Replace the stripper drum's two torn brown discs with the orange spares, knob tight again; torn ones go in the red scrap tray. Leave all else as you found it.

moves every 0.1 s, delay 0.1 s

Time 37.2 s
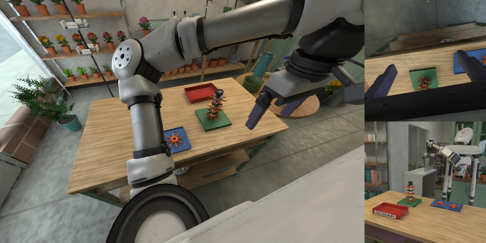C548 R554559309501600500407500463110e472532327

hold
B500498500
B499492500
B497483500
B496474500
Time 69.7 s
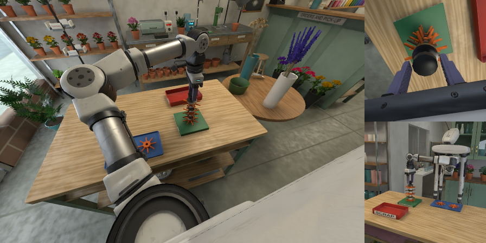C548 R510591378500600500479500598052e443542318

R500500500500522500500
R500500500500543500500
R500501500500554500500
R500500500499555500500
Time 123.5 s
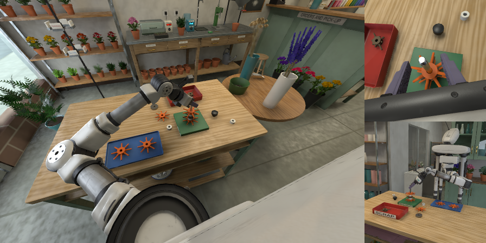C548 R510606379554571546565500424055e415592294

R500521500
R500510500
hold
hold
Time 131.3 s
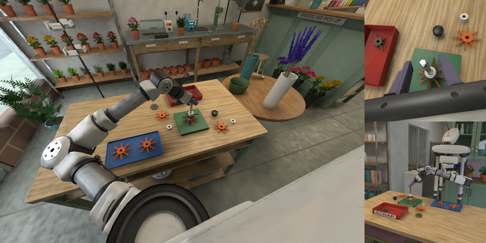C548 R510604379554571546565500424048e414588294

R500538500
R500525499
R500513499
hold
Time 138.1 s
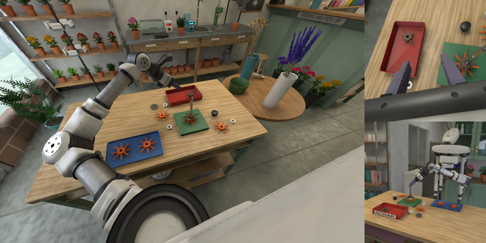C548 R492587395553571546565500424055e415578298

R539498466
R534501469
R526501476
R517501485
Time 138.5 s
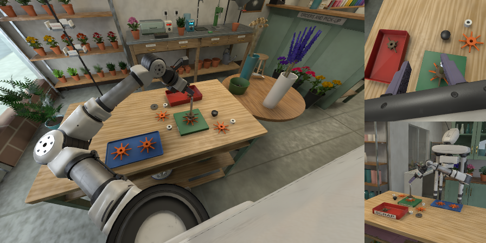C548 R507586382554571546565500424055e414575297

hold
R502500499
R500500500
hold
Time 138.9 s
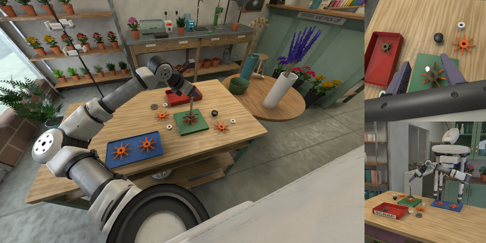C548 R511586379554571546565500424055e415575297

R499507500
R499519500
R500534500
R500547500
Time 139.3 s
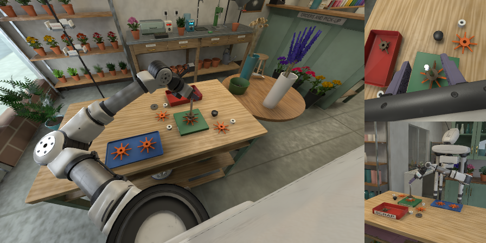C548 R510594379554571546564500424055e414579296

R500554500e498533492
R499556499e500536491
R500548499e501530492
R500535499e501519494
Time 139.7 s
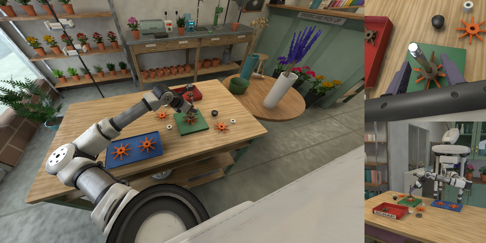C548 R510616379554571546564500424055e414593292

R500521500
hold
R500502500
hold
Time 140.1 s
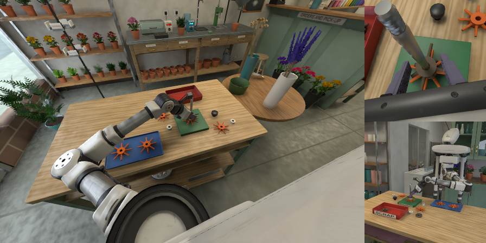C548 R510622379554571546564500424055e414596292

R500500500500500500460
R500500500500500500460
R500500500500500500460
hold
R500500500500500500460
R500500500500500500465
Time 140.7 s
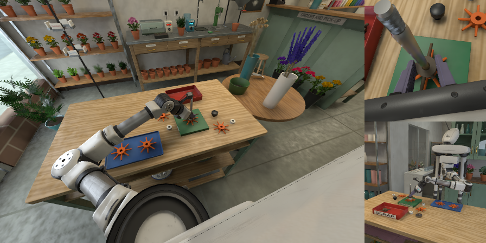C548 R510622379554571546564500424034e414596292

hold
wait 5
R500487500
R500473500
R500462500
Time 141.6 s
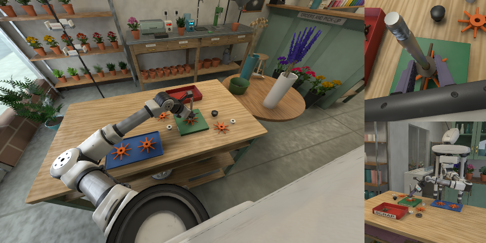C548 R510616379554571546565500424034e414593292

R500456500
R500453500
R500453500
R500454501
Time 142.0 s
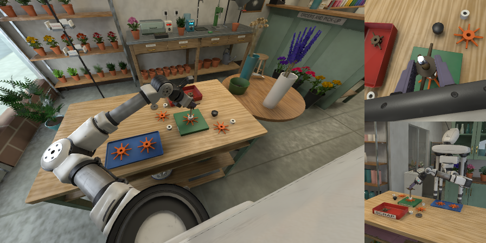C548 R510595379554571546564500424034e414582295

R500456502
R499466505
R496480511
R491498523
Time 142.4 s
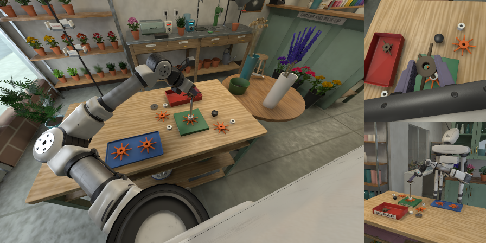C548 R509583382554571545564500423034e415574298

R487511534
R483520543
R481522547
R481523548
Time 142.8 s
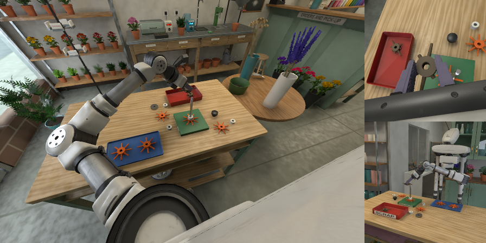C548 R503589397554571545564500423034e419578304

R481523548
R481524548
R481523548
R481524547
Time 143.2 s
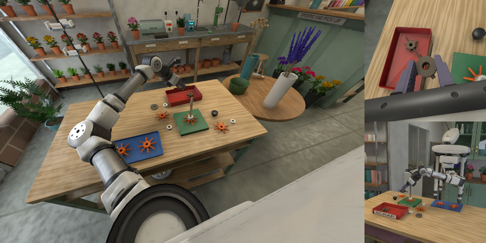C548 R494599417554571545564500423034e426582313

R482526546
R485532539
R488537530
R493537518
